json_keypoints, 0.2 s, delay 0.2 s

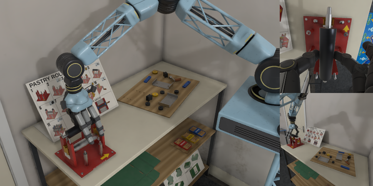R 659 460 1011, 0 -2 -100, -99 11 0, 27, tips 0 -26 175, 30 94 176, 0 24 177, -30 106 171. Camera -66 1014 1707, 51 -68 -52, -80 -60 -1
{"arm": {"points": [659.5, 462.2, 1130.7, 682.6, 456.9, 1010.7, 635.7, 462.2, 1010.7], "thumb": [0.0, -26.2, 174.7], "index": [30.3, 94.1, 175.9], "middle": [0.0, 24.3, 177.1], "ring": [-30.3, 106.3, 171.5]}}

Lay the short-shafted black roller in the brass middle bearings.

{"arm": {"points": [658.8, 462.8, 1107.9, 674.5, 458.4, 987.9, 642.3, 461.7, 987.9], "thumb": [0.0, 7.8, 158.1], "index": [30.3, 94.1, 175.8], "middle": [0.0, -26.6, 146.6], "ring": [-30.3, 108.3, 170.4]}}
